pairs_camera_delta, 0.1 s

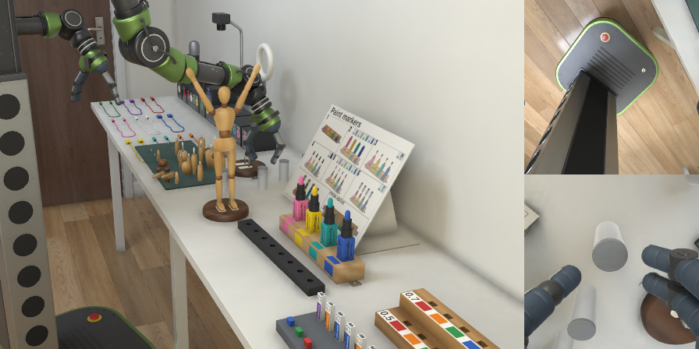R 4 -51 1896, -5 93 36, -94 -17 30, 45, tips 0 -32 146, 12 30 147, -12 31 147. L -515 -236 1974, -1 94 34, 96 11 -26, 126, tips 0 75 145, 12 -74 147, -12 -74 147. Base. Camera 697, 1 -94 -34

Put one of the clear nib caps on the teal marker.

R: position x=+2 y=+6 z=-1 grip=+1 thumb thumb_x=+0 thumb_y=+0 thumb_z=+0 index index_x=+0 index_y=+0 index_z=+0 middle middle_x=+0 middle_y=+0 middle_z=+0 | L: position x=+0 y=+0 z=+0 | base forward=+0 left=+0 turn_left=+0.0
